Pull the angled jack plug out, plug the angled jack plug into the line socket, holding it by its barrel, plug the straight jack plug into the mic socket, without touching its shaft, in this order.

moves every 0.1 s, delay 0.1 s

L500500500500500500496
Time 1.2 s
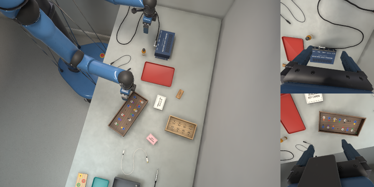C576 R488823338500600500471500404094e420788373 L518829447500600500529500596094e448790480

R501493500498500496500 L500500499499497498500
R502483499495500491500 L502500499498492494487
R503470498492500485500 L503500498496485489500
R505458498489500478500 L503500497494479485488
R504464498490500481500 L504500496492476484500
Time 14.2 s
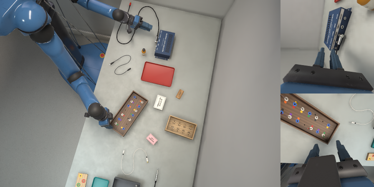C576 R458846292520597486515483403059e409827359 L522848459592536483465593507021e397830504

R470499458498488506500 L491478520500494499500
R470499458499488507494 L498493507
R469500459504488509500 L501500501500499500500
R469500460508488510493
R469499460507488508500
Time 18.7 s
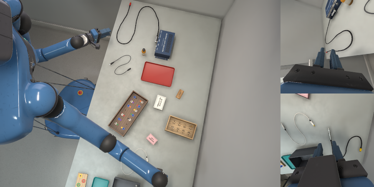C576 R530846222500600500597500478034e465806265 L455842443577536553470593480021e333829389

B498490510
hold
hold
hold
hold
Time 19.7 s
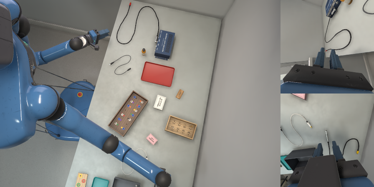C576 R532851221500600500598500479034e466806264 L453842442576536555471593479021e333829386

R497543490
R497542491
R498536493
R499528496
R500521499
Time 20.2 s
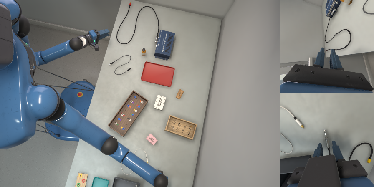C576 R531871217500600500598500479034e465806262 L453842442576536555471593479021e333829386

R500514500
R500509500
R500505500
R500503500500500500466
hold
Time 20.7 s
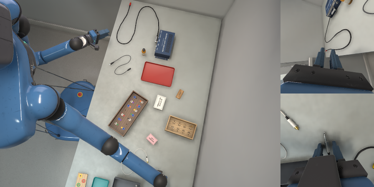C576 R531876217500600500598500479034e466805262 L453842443576536555471593479021e333829386

hold
hold
hold
hold
R500498500
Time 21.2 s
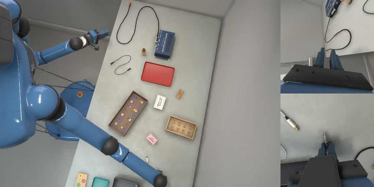C576 R531876217500600500598500479012e466805262 L453842443576536555471593479021e333829386

R500491500
R500481500
R500469500
R499460500
R499457500
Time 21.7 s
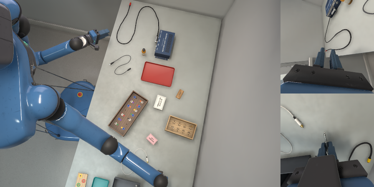C576 R531864217500600500598500479012e465807262 L453842443576536555471593479021e333829386

R500457500500500499500
R502452499497500495500
R503448498494500491500
R503444498491500487500
R504441498489500484500
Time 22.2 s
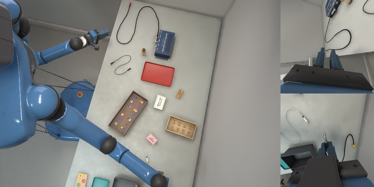C576 R532836216514599491597485479012e463809263 L453842442576536555471593479021e333829386

R504440498488500483500
R504440497488500483500
R505439497488500482500
R505438497488500482500
R504438498488500482500
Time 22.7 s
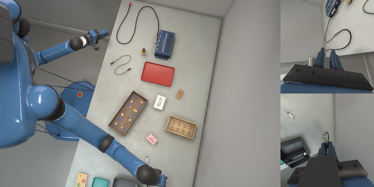C576 R534803215545584470586450487012e462810264 L453842443576536555471593479021e333829386

R504438499488500482500
R504440505487500481500
R505444513488500481500
R507452527493499482500
R508462541499496485500
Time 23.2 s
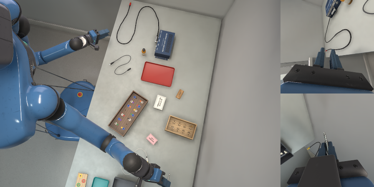C576 R537771221570556456563422500012e464809266 L453842442576536555471593479021e333829386

R508476551504494488500
R509487557507494489500
R509493559508494491500
R508495558507493492500
R506497549506494493500
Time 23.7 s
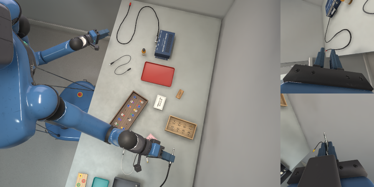C576 R541763252584545470546411496012e467812279 L453842443576536555471593479021e333829386

R505498537505496495500
R503498523503497497500
R502499512
R501499504501499499500
R500499501
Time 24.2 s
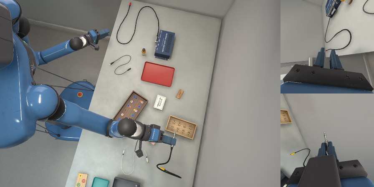C576 R543763264588542477541409493012e466814284 L453842443576536555471593479021e333829386

hold
hold
hold
R500500500
hold
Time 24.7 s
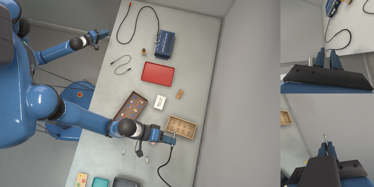C576 R543763264588542477541409493012e466814284 L453842443576536555471593479021e333829386

hold
hold
hold
hold
hold
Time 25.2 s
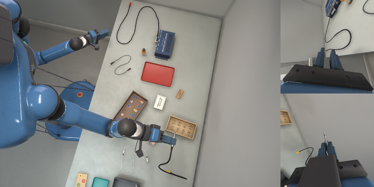C576 R543763264588542477541409493012e466814284 L453842443576536555471593479021e333829386

hold
hold
hold
hold
hold
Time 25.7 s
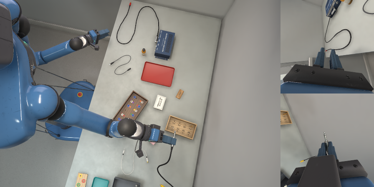C576 R543763264588542477541409493012e466814284 L453842443576536555471593479021e333829386

hold
hold
hold
hold
hold
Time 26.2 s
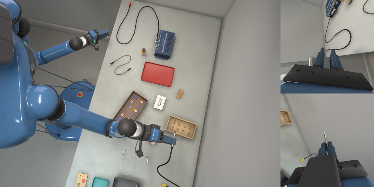C576 R543763264588542477541409493012e466814284 L453842443576536555471593479021e333829386

hold
hold
hold
hold
hold
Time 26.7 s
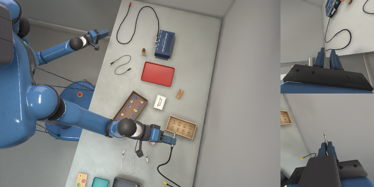C576 R543763264588542477541409493012e466814284 L453842443576536555471593479021e333829386

hold
hold
hold
hold
hold
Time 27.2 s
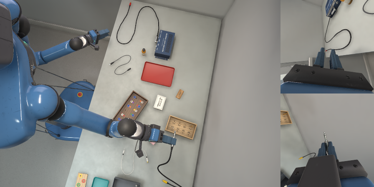C576 R543763264588542477541409493012e466814284 L453842443576536555471593479021e333829386

hold
hold
hold
hold
hold
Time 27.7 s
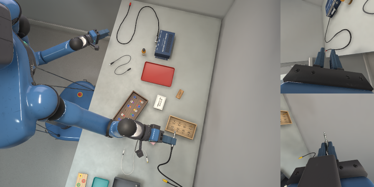C576 R543763264588542477541409493012e466814284 L453842443576536555471593479021e333829386

hold
hold
hold
hold
hold
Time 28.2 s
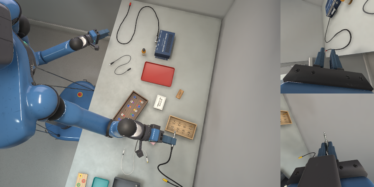C576 R543763264588542477541409493012e466814284 L453842443576536555471593479021e333829386

hold
hold
hold
hold
hold
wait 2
